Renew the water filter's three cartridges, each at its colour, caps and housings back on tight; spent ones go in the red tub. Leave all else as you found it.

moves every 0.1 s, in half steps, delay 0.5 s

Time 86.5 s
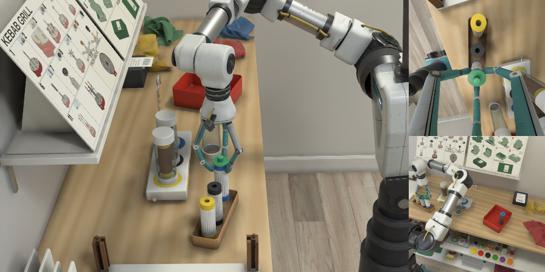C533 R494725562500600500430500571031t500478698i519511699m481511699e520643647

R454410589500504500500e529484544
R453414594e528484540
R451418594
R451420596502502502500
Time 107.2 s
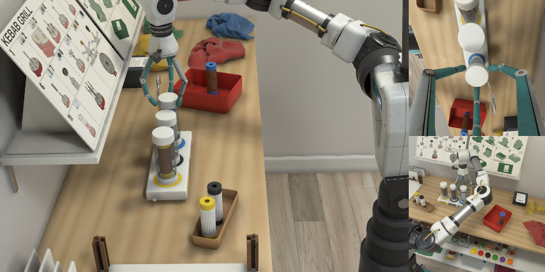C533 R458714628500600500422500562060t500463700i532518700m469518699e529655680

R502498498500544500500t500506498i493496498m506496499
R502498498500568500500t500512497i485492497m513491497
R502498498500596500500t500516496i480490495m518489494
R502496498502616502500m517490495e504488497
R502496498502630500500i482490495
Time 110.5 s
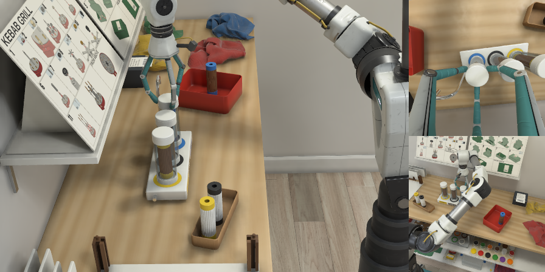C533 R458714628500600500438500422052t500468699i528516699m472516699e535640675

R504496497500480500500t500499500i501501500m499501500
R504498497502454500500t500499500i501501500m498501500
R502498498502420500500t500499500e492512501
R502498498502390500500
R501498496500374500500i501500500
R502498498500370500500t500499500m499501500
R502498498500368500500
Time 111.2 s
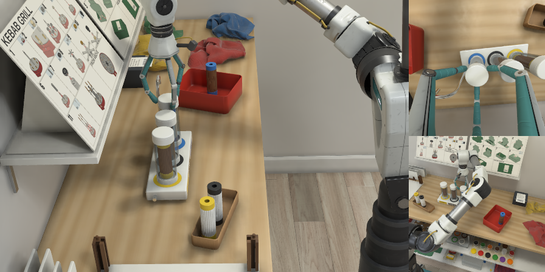C533 R458714628500600500441499419056t500466699i530518699m470517699e535640675

R502498498500368500500
R504498497500368500500e493518505
R504498497502368500500
R504498497500366500500i501501500
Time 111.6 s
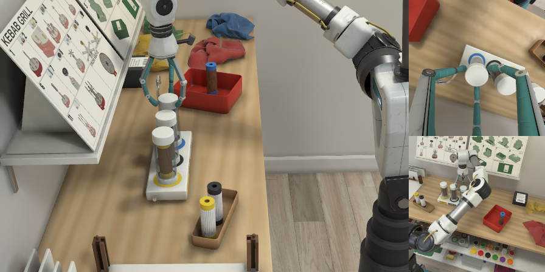C533 R458714628500600500491500400058t500465699i531518699m469518699e534642676

R502498498500366500500
R502496500500366500500
R502496498500368500500
R502496498500368502500e497512505
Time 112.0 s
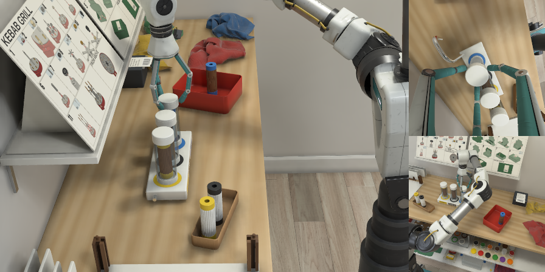C533 R458714628500600500563500422060t500464699i531518699m468519699e532646677

R503498495500368502500
R504498497500366502500
R504498497500366500500
R502498498502368500500
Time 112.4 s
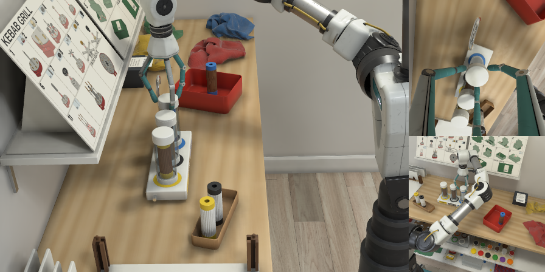C533 R458714628500600500599500488061t500464699i532519699m468519699e531648678

R502498498500368500500
R502498498500368500500e492514499
R502496498500366500500
R502496498500366500500
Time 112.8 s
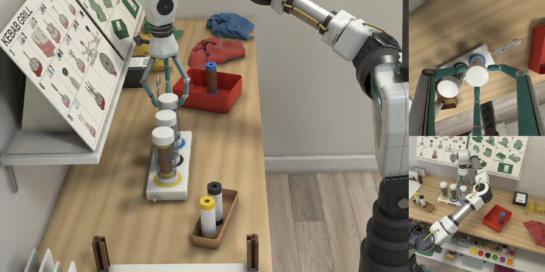C533 R458714628500600500580500561061t500464699i532519699m468519699e531650679

R504498497500366500500
R504498497500368500500
R502498498500390500500e498510502
R502498498500432500500
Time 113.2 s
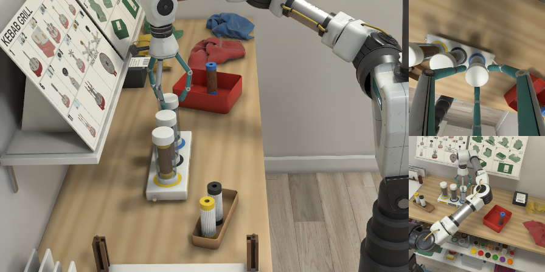C533 R458714628500600500515500599061t500464699i532519699m468519699e530653680

R502498498
hold
hold
hold
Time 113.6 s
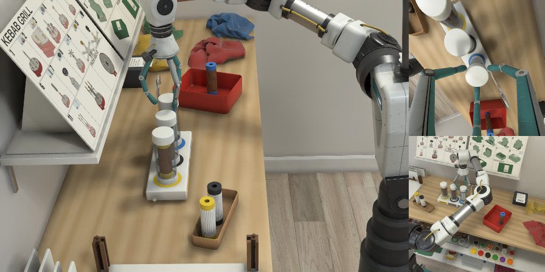C533 R458714628500600500441500581061t500464699i532519699m468519699e529655680

Rt500502500i498499500m502498500
R502496498500502502500t500504500i496498500m504497500
R502496498500510502500i496498500
R502496498500520502500t500499500i496497500m501500500
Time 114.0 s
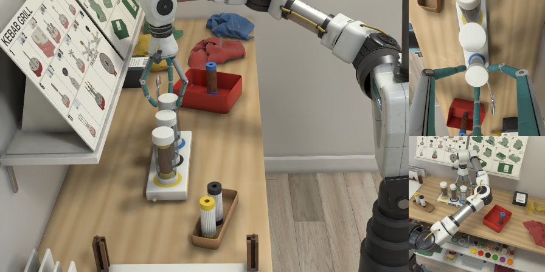C533 R458714628500600500420500560061t500464699i532519699m468519699e529656680

R502498498500544500500t500502500i497498499m503498499
R502498498500568500500t500508499i491495498m510494498
R504498497500596500500t500514497i484493496m516489496
R504498497500618500500t500514497i482492496m517487495
R504498497500630500500e504490499
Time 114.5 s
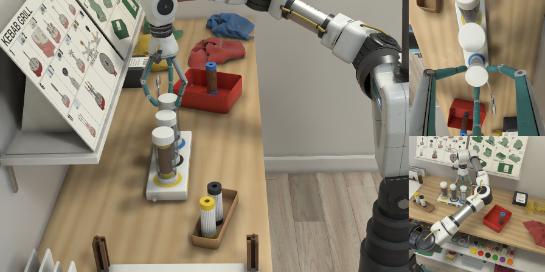C533 R458714628500600500422500563055t500466699i530517700m471517700e529655680

R504498497500636500500
R504498497500638500500i483493496m516487495
R504498497500638500500m516486495
R504498497500638500500e501486494
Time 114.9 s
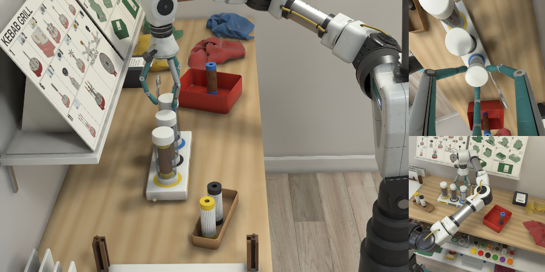C533 R458714628500600500454500589052t500467699i528515699m472518699e529655680

R504498497500638500500
R503498495500638500500
R503498495500638500500
R501498496500638500500
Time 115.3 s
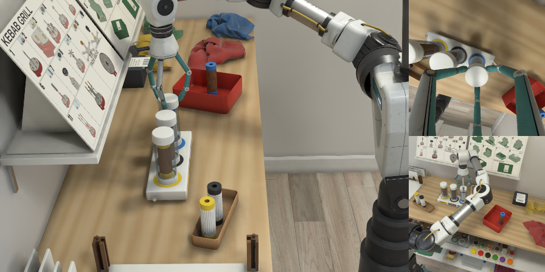C533 R458715628500600500530500596052t500467699i528515699m472517699e530653680

R501498496500638500500e505484495
R501498496500638500500m515486495
R501498496500638500500
R501498496500638500500
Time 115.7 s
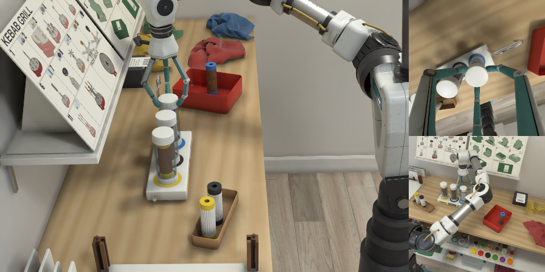C533 R458715628500600500589500545052t500467699i528516699m472517699e531650679

R502498498500638500500i482494495m515485495
R502496498500638502500e505484495
R501496496500638502500
R501496496500638502500
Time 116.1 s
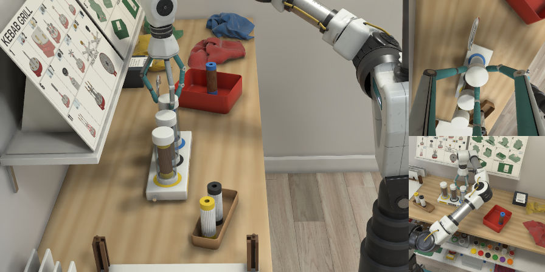C533 R458715628500600500595500468052t500467699i528516699m472517699e532648678

R500498498500638500500i484493496
R500498498500638500500e505484491
R500496498500632500500
R500496498500594500500
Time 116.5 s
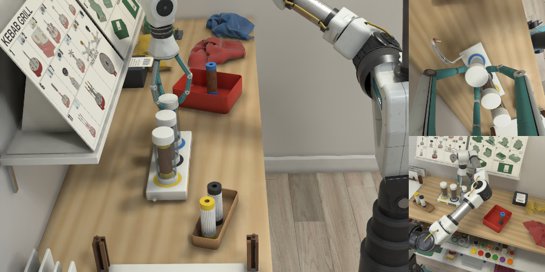C533 R458715628500600500543500410052t500467699i527516699m471516699e532645677

R500496500500552502500
hold
R502496500
hold
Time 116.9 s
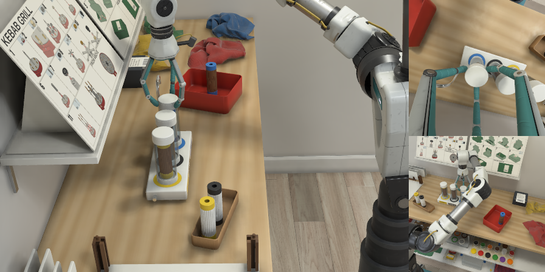C533 R458715628500600500466500406052t500467699i527516699m471516699e533642676

hold
R502496500500498500500t500507499i492496499m508493498
R502496500500496500500t500499500i500500501m500500501
R502496500500486500500i501500500m499500500
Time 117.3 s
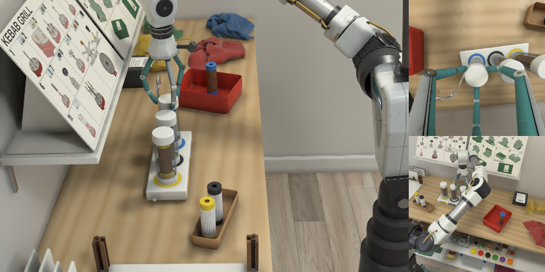C533 R458715628500600500438500422052t500467699i527516699m471516699e534640675

R502498500500470500500t500499500i501501500m499500500
R502498498500436500500t500498500i501501499m498501499
R502498498500402500500e493516505
R502498498500378500500t500499500m499501500
R502498498500370500500i502500500
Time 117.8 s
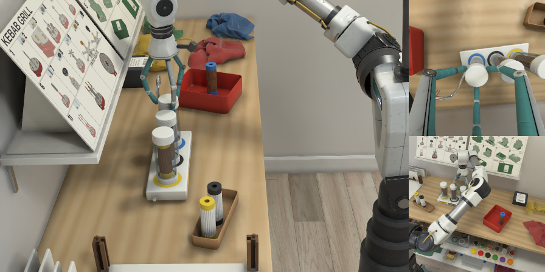C533 R458715628500600500438500421055t500466699i528517700m470517700e534640675

R502498498500368500500
R504498497502366500500
R502498498502366500500m500501500
R504496497500366500500e495516505
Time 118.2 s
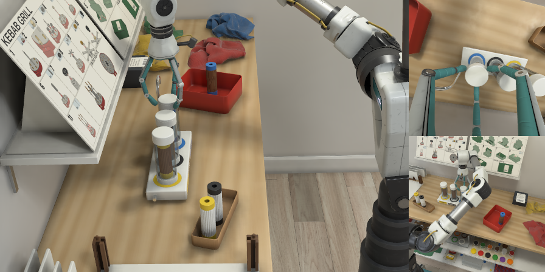C533 R458715628500600500473500404059t500464699i529518699m468517699e534641676

R502498498500366500500
R502496498500366500500
R502496498500366502500
R504498497500366500500t500499500
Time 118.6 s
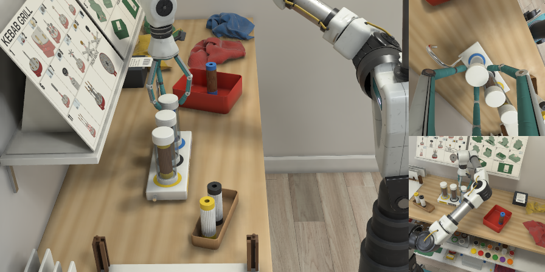C533 R458715628500600500548500412060t500464699i531518699m468518699e533645677

R504498497500366500500
R503498495500366500500e495518505
R501498496500366500500
R502498498500366500500
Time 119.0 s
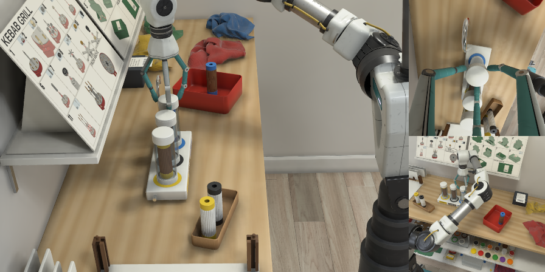C533 R458715628500600500596500471060t500464699i531518699m468518699e532647678

R502498498500366500500
R502498498500366500500e499512504
R502496498500366502500
R504496497500366502500
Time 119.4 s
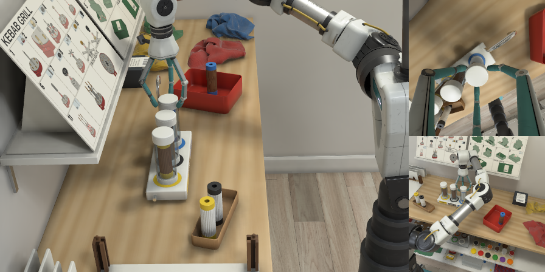C533 R458715628500600500589500546061t500463699i531518699m468518699e531651679

R504498497500366500500
R502498498500366500500
R502498498500366500500
R502496498500372500500e494512499
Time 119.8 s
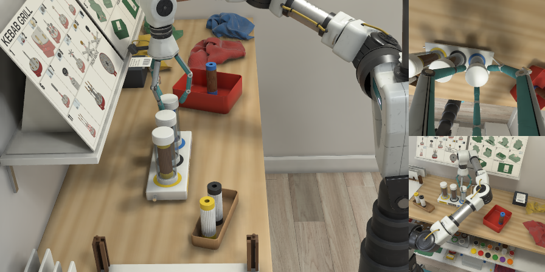C533 R458715628500600500530500595061t500463699i531518699m468518699e530653679

R504498497502408500500
R502498498
hold
R502496498500496500500
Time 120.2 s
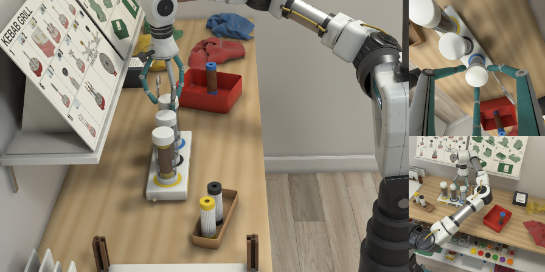C533 R458715628500600500455500589061t500463699i531518699m468518699e529655680

hold
hold
R504498497
R504498497t500504500i496498500m504498500
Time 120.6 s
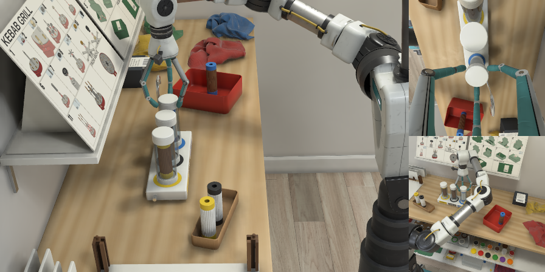C533 R458715628500600500418500557061t500463699i531518699m468518699e529656680

R504498497500502500500
R502498498500506500500t500504500m504498500
R502498498500514500500t500499500i500500501m501500500
R502498498500532500500t500509498i488493497m512493497
R502498498500554500500t500519496i476487493m523485493
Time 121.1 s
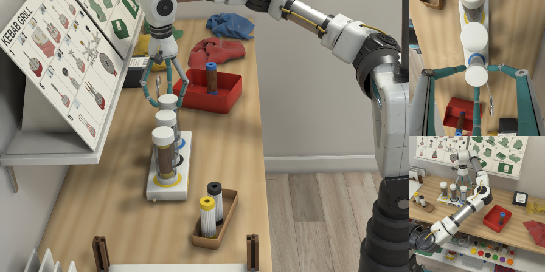C533 R458715628500600500417500556061t500463699i531518699m468518699e529656680

R502498498500582502500t500526493i468482489m531480489
R502496498500608502500
R502496498500626502500t500524493e506488501
R502496498500634500500
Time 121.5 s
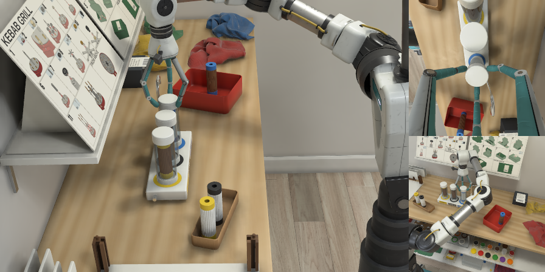C533 R458715628500600500419500559056t500466699i530517699m471518700e529656680

R502496498500636500500
R502498498500638500500
R502498498500638500500e506488499
R504496497500638500500
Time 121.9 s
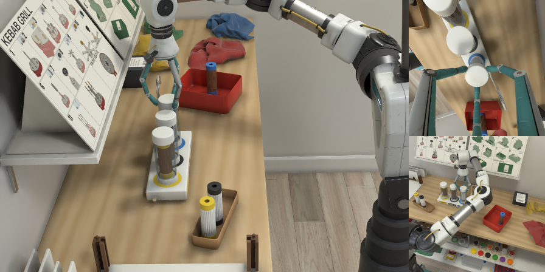C533 R458715628500600500449500586051t500468698i528516699m473516699e529656680

R504496497500636500500
R504498497500636500500
R504496497500638502500
R504496497500638502500e504488497
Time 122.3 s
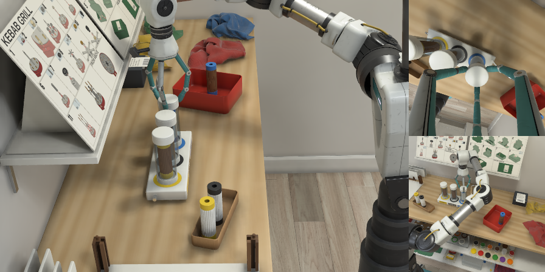C533 R458715628500600500525500597051t500468698i527516699m473516699e530653680

R502496498500638500500
R502496498500636500500e505482493
R502498498500638500500
R504496497500638500500
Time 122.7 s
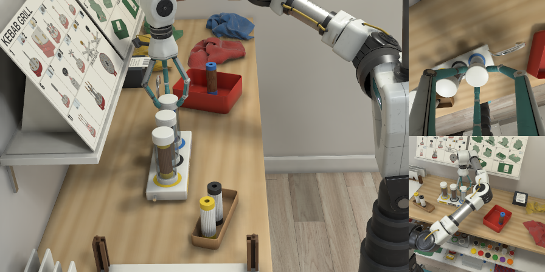C533 R458715628500600500586500550051t500468698i528516699m473516699e531651679

R504496497500638500500
R502496498500636500500
R502496498500630500500e505484493
R504496497500618500500
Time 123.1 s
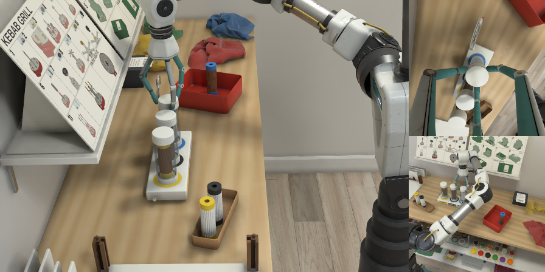C533 R458715628500600500596500473051t500468698i528516699m473516699e532648678

R504496497500600500500t500523494i468483489m528479489
R504496497500582500500i466486488m526476489
R504496497500560500500i465488489m524475490
R504496497500536500500
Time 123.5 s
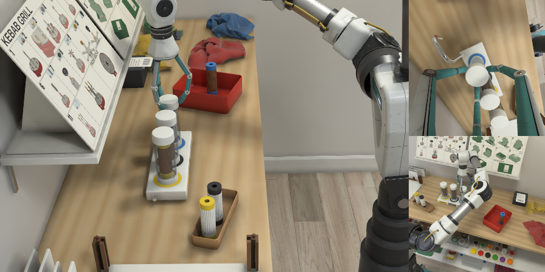C533 R458715628500600500548500413051t500468698i528516699m473517699e533645678

Ri462492488m522471489
Ri461495488m520469489
Ri460496488m519467489
Ri460497488m518466489
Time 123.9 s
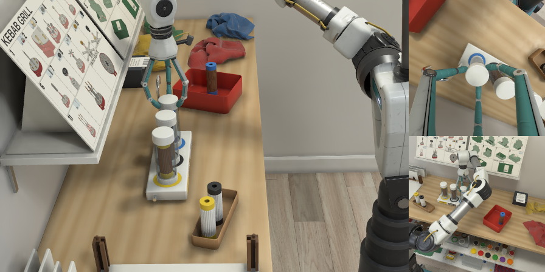C533 R458715628500600500490500401051t500468698i530513699m476519699e533643677

Rt500518496i472492492m518479493
Rt500506499i490499498m505491498
Rt500499500i500501500m499500500
Rt500499500i501501500m498500500
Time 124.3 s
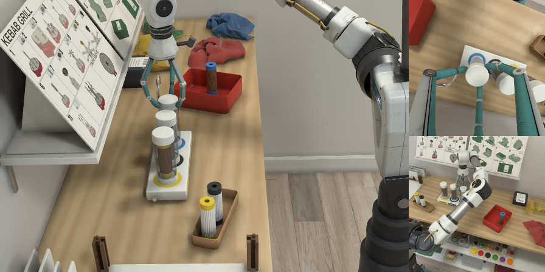C533 R458715628500600500476500403051t500468698i531510699m478521699e534642676

Rt500498500i501501500m498500500
Rt500498500i502502500m498500500
Rt500494500i504504500m493501500
Ri503506500m492499500
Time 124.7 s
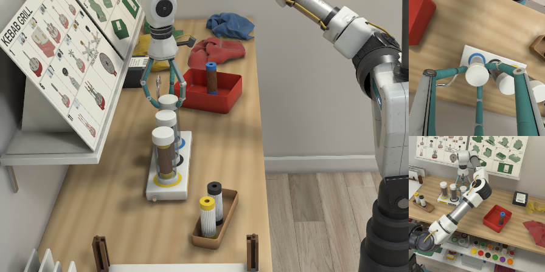C533 R458715628500600500476500403053t500468698i532510699m477522699e534642676

Rt500497501i501506501m493498501
Ri499505501
Rm498498500
hold
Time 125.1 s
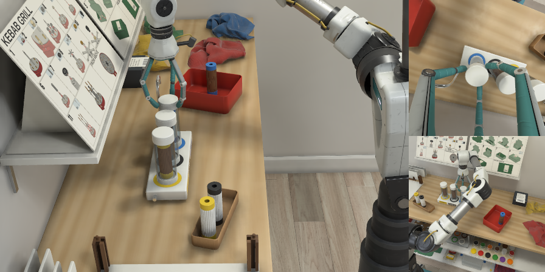C533 R458715628500600500474500403058t500464698i534512699m474523699e534642676

Ri500501500
hold
R504496497
R504488497
R504478497
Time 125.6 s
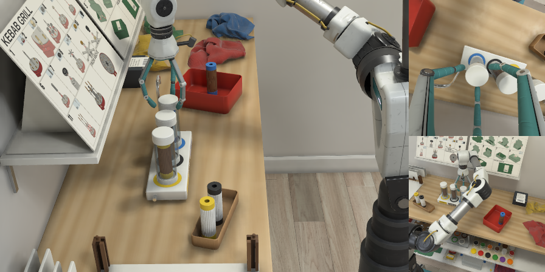C533 R458715628500600500474500403068t500460699i535519700m465521700e534642676

R502468498
R501458496502502500500t500499500
R502438488502514500500
R502424473500526500500
R500436441500534500500
R499468409500538500500e477476437
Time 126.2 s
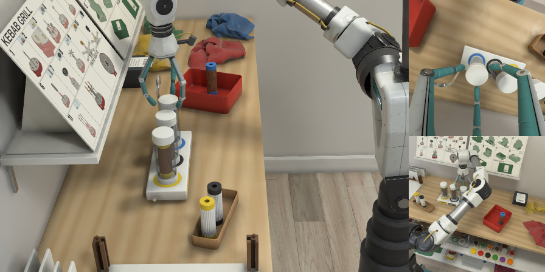C533 R458713628500600499474499403068t500460699i535520700m465520699e534642676

R496512389502540500500
R497544391500538500500
R499564423500526500500
R501570462
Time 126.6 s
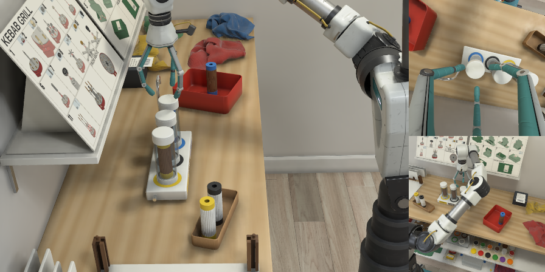C533 R458704626500600500466500406068t500459699i535520700m465520699e534638673

R502556488
R502536498
R504516497
hold
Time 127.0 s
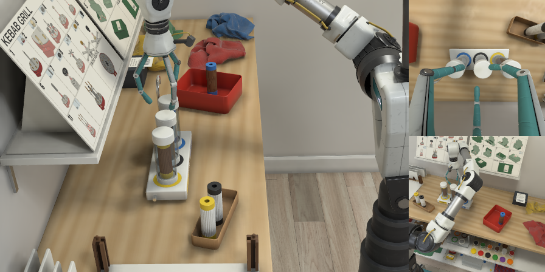C533 R457706609500600500446501416068t500459699i535520700m465520699e530635662

R502500498
hold
hold
hold
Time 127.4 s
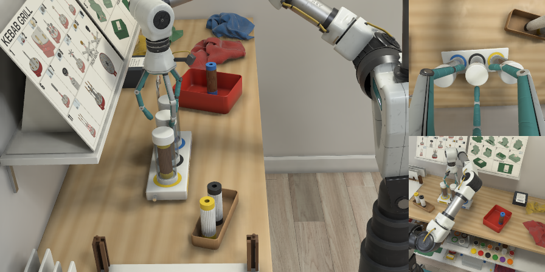C533 R457715606500600500443501418068t500459699i535520700m465520699e528638661

Rt500503500i497499500m502498500
R504496497500498502500t500505500i495497500m504497500
Rt500505500
R504496497500496500500t500505500i495497500m504498500
Rt500505500i495497500m504498500
R502498498500496500500t500505500i495497500m504498500
Rt500503499i495497498m504498499
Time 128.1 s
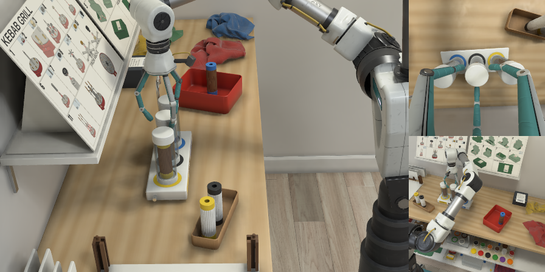C533 R457715606500600500443500418067t500460699i535520700m466520699e527639662

R502498498500496500500t500512497i484491495m515492496
R502498498500490500500t500520494i474485491m525486492
R502498498500482500500t500523494i471483490m529484491
R502498498500472500500
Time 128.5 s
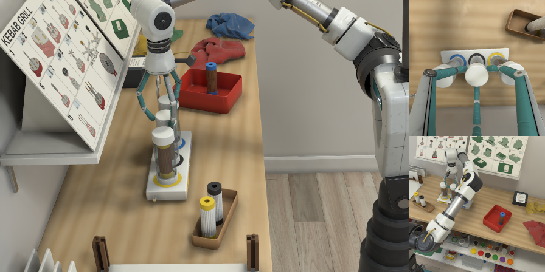C533 R457715606500600500444500417055t500466700i529517700m470517699e528639662

R502498498500464500500i473481491m530486491
R500498498500454500500i475480491m531488491
R500498498500444502500i477478491m533491491
R500496498500428502500
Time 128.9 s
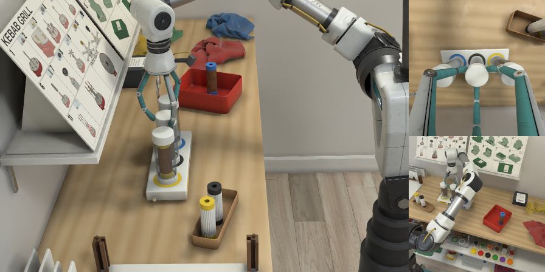C533 R457715606500600500447500415052t500468699i528517699m471516699e528639662

R500496498500412500500
R500498498502392500500
R501498496502376500500e490520503
R504496497502366500500i471483490m527486491
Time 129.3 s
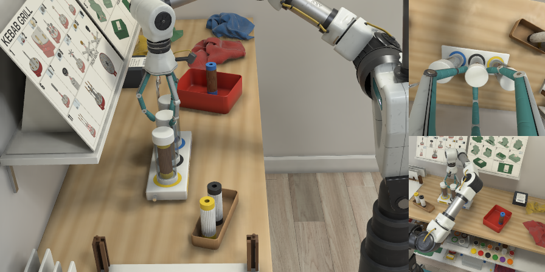C533 R458715606500600500462500407051t500468699i525519699m469513699e527640663

R504496497500360500500
R504498497500360500500
R504496497500360500500
R504498497500360502500e493518505
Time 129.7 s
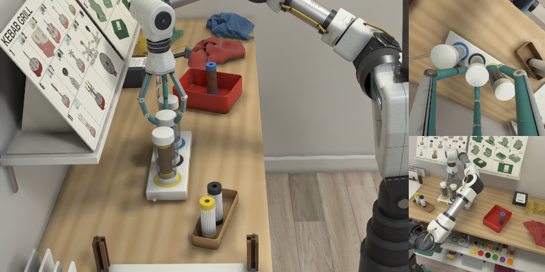C533 R457715606500600500508500400051t500469699i529515699m473517699e526643664

R504498497500360502500
R504496497500360502500i471484490m527485491
R504496497502360500500
R502496498502360500500
